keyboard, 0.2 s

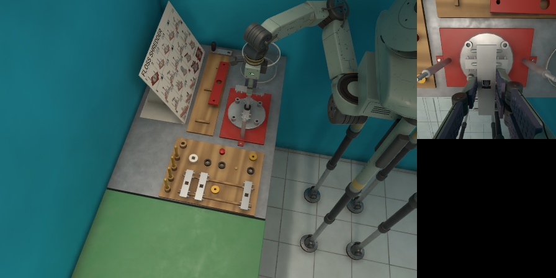R 155 1031 883, 0 100 0, 20 0 98, 26. Base. Camera 2009, 0 84 54, 100 0 0

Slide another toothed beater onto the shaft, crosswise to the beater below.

> f8 x9
